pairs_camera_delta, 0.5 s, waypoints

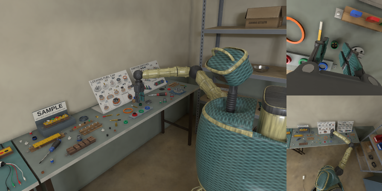R -30 39 1667, 5 92 39, 71 -31 63, 43. Base. Camera 735, -6 -92 -39

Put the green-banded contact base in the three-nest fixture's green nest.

position x=+3 y=+24 z=+10 | base forward=+0 left=+0 turn_left=+0.0
